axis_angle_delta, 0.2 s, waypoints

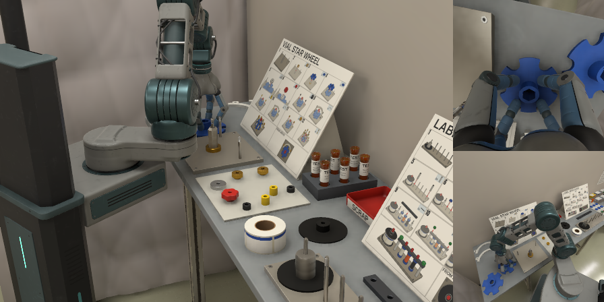R 465 74 29, 0 0 -100, 90 44 0, 54, tips 0 -37 157, 36 0 158, 0 37 157, -37 0 157. Base. Camera -757 -1177 687, 66 63 -40, 68 -73 -4

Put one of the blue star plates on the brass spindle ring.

position: 0.0 0.0 0.0; gripper: 3.5; thumb: 0.0 1.2 0.0; index: -1.2 0.0 0.0; middle: 0.0 -1.1 0.0; ring: 1.1 0.0 0.0
